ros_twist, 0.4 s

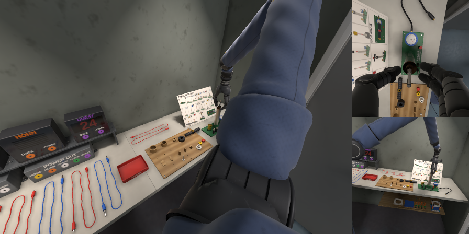R 284 -1027 218, 0 0 -100, -93 36 0, 43, tips 0 -34 177, 15 32 178, -15 32 178. Base. Head -57 33. Camera 100 -86 701, 45 -70 -55, -84 -54 0

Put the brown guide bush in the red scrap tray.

twist: {linear: {x: 0.000, y: 0.001, z: -0.002}, angular: {x: 0.00, y: 0.00, z: 0.00}}
gripper: {position: 0.037}
thumb: {thumb_x: 0.000, thumb_y: 0.007, thumb_z: -0.001}
index: {index_x: 0.000, index_y: -0.007, index_z: -0.001}
middle: {middle_x: 0.000, middle_y: -0.003, middle_z: -0.001}
cmd_vel: {linear: {x: 0.000, y: 0.000}, angular: {z: 0.000}}
head: {pan: 0.00, tilt: 0.00}
